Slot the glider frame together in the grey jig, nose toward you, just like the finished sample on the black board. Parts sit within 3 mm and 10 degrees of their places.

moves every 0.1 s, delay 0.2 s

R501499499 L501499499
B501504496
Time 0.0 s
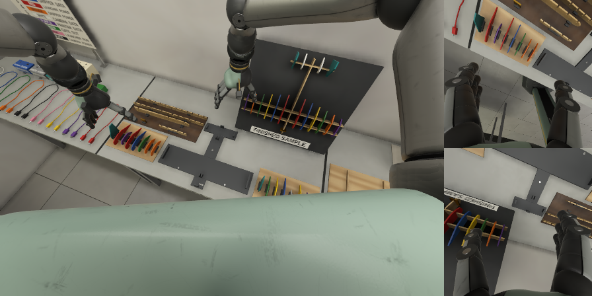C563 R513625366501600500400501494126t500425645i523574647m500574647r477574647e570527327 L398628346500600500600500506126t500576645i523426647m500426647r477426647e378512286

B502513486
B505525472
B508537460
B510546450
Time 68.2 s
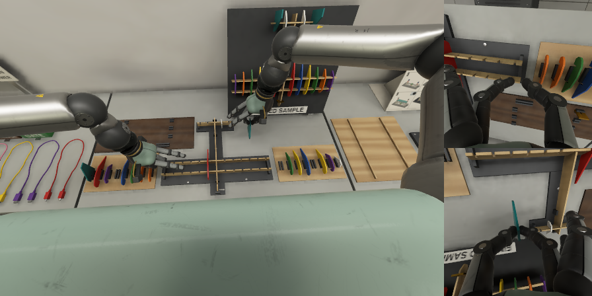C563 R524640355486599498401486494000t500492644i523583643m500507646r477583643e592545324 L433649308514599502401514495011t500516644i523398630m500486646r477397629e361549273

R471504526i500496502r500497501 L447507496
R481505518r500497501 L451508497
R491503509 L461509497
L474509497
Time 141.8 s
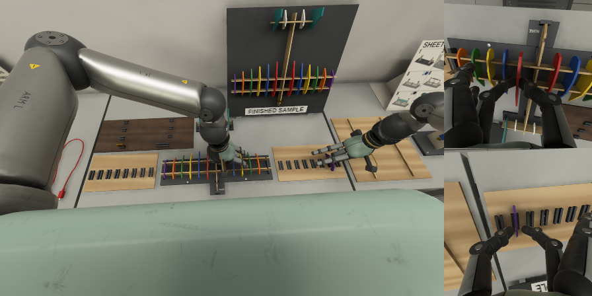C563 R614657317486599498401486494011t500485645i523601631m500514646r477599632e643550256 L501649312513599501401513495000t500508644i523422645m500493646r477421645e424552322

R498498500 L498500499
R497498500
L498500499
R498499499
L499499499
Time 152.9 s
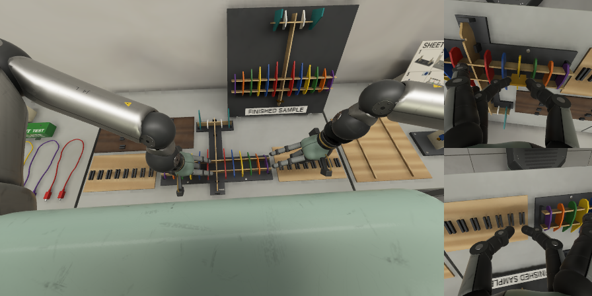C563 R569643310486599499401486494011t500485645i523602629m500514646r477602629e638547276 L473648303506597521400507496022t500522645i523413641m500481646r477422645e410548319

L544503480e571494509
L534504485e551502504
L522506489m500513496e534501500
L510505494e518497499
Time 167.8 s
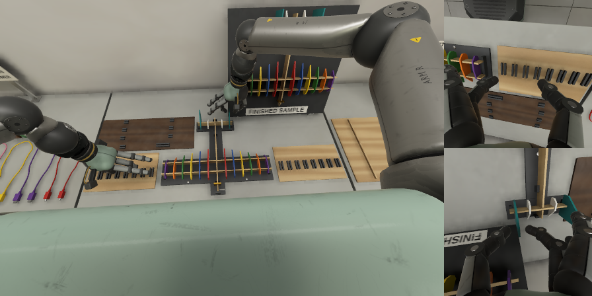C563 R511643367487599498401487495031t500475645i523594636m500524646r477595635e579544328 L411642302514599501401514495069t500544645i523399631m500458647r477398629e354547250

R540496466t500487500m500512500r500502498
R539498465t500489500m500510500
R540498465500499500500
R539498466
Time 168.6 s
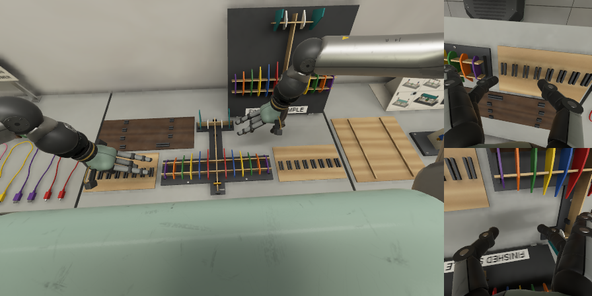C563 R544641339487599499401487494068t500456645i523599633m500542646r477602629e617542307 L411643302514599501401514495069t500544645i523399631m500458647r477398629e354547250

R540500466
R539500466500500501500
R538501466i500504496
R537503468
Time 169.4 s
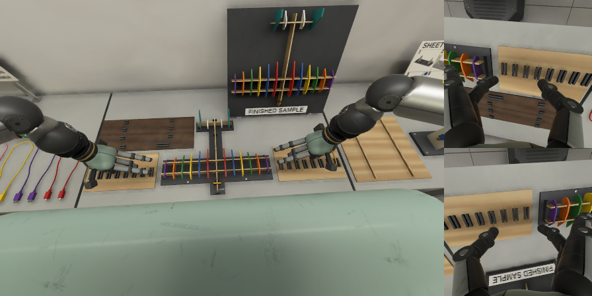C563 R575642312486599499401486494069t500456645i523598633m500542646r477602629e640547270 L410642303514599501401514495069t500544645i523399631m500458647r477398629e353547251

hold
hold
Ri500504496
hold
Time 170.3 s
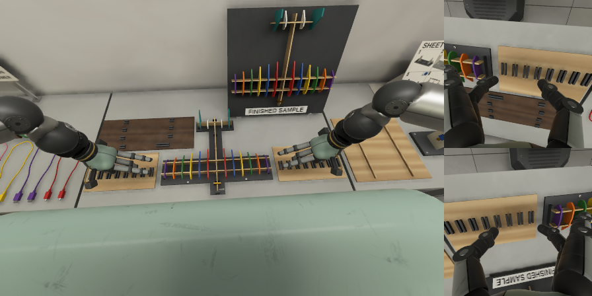C563 R577643311486599499401486494069t500456645i523597634m500542646r477602629e641547269 L411642303514599501401514495069t500544645i523399631m500458647r477398629e354547251

hold
hold
Ri500504497
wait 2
Ri500504496
hold
Ri500504497
Ri500503498
Ri500503497
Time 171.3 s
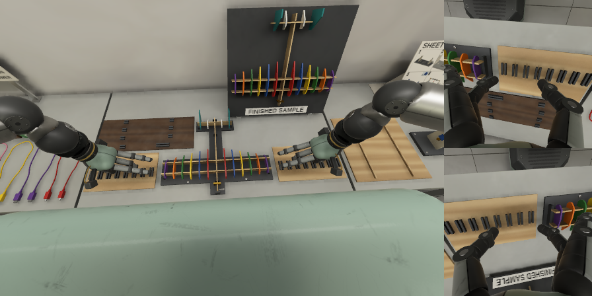C563 R577643311486599499401486494069t500456645i523599632m500542646r477602629e641547269 L411642303514599501401514495069t500544645i523399631m500458647r477398629e354547251

hold
Ri500502498
hold
hold
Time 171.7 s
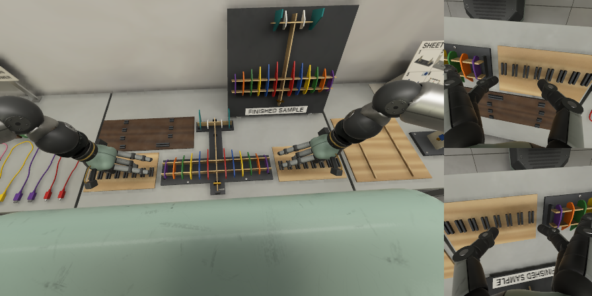C563 R577643311486599499401486494069t500456645i523601631m500542646r477602629e641547269 L411642303514599501401514495069t500544645i523399631m500458647r477398629e354547251

done
